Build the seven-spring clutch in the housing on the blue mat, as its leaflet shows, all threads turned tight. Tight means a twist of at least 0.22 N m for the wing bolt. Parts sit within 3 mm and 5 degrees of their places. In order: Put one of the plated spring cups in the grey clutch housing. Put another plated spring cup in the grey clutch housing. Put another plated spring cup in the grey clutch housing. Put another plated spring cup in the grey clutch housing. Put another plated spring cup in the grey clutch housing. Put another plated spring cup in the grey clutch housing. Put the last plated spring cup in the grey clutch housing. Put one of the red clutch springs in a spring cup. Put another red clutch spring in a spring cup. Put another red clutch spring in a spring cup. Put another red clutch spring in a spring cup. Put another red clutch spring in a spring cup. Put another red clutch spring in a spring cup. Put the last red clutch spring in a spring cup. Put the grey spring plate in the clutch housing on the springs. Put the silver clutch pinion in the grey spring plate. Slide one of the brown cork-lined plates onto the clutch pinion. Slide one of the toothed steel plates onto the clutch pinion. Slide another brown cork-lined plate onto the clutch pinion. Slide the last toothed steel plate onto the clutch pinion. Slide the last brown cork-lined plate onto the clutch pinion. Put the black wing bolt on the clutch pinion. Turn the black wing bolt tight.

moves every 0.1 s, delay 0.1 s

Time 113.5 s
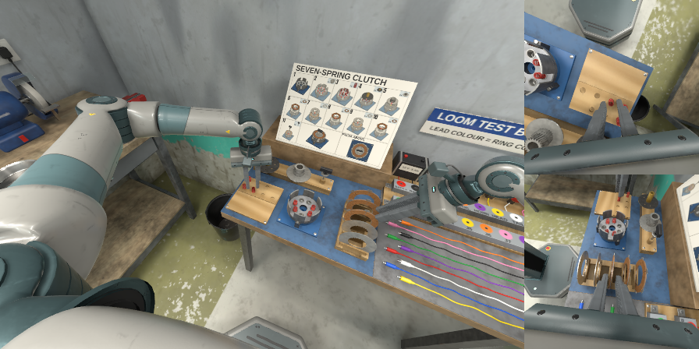C547 R584631329455587521543500590018e659561242 L491648371500600500400500491024e408567353

hold
L500499499
L501499499
hold
hold
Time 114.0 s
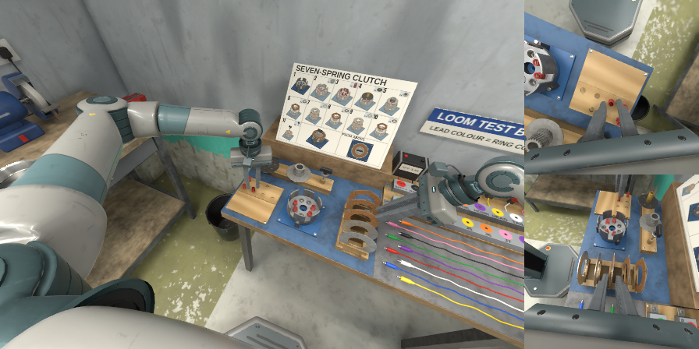C547 R584631329455587521543500590018e659561242 L491648371500600500400500491024e408567353

hold
hold
L500503498
L500508498
L500511498
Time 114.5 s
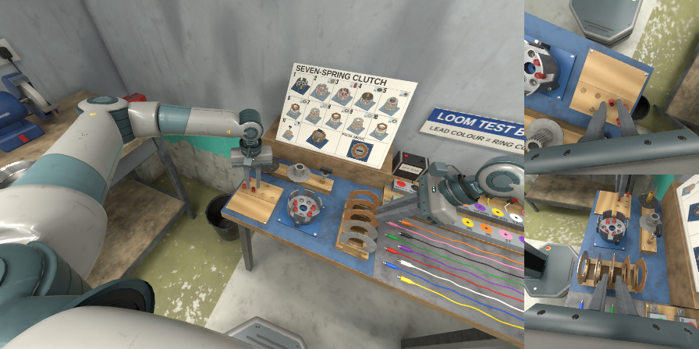C547 R584631329455587521543500590018e659561242 L491649371500600500400500491024e408567354

L500512498
hold
L500505499
hold
L500500499500500500484
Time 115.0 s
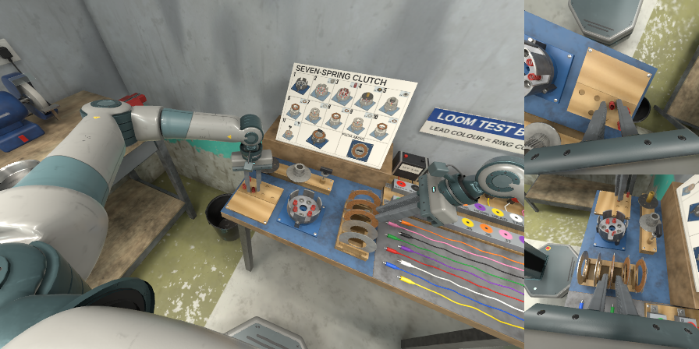C547 R584631329455587521543500590018e659561242 L491652370500600500400500491024e409569353

hold
hold
hold
L500498499
L500492499500500500496
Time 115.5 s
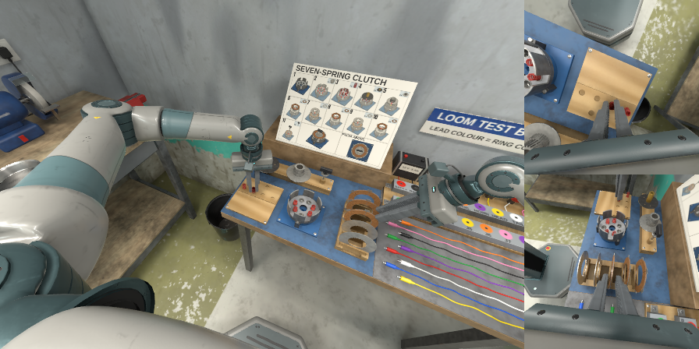C547 R584631329455587521543500590018e659561242 L491653370500600500400500491013e409569353

L500483499
L500471499
L502461499e500479503
L507457496e507478505
L513458494e513477507
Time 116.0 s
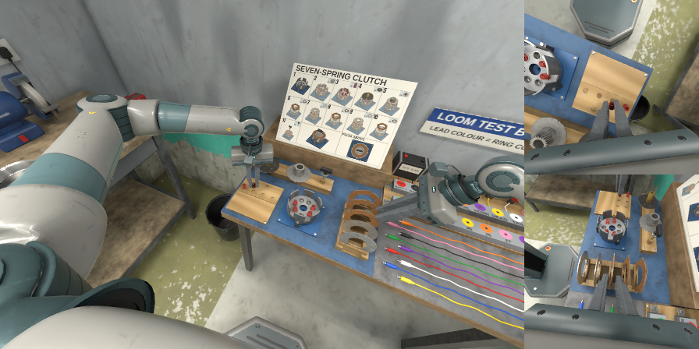C547 R584631329455587521543500590018e659561242 L492644370500600500400500491013e408566354

L523465490
L532472487
L543480483
L552487480
L560493477
